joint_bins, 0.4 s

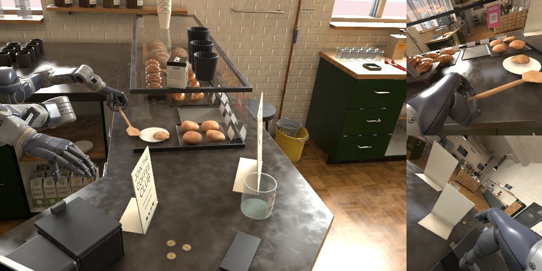R joints -6 109 61 100 -55 -99 -68, 457 -471 202, 36 -11 -93, 88 -29 38, 96, tips 15 -12 123, 21 106 124, 4 106 125, -13 107 122, -28 104 102. L joints 70 86 -74 108 67 -62 64, 541 252 40, 23 -37 -90, -95 -29 -12, 1, tips 19 -35 107, 19 -56 108, 7 -45 62, -10 -43 55, -22 -42 50. Torso joints 492. Camera 645 -1258 750, 17 86 -49, 98 -17 5

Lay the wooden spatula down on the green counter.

128 128 128 128 128 128 128 255 128 128 128 128 128 128 128 128 128 128 128 128 128 128 128 136 115 121 121 130 148 93 0 128 128 128 128 128 128 128 128 128 128 128 128 128 128 128 128
